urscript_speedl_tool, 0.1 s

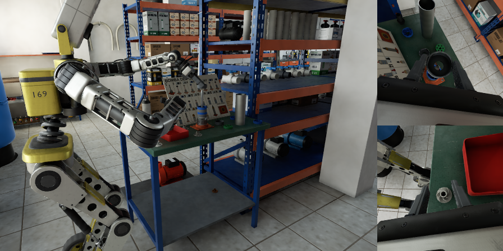R -152 360 1064, -49 71 51, 72 0 69, 46. L 68 180 1332, 71 71 -6, -8 0 -100, 52. Base. Camera 426, -1 30 95, 100 2 0

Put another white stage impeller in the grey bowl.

speedl(in_tool([-0.046, -0.001, 0.046, -0.03, 0.00, 0.03]), a=5) # right
rq_move(187) # right
speedl(in_tool([-0.061, 0.001, 0.061, 0.00, 0.00, 0.00]), a=5) # left
rq_move(142) # left
set_base([0.000, 0.000, 0.00])
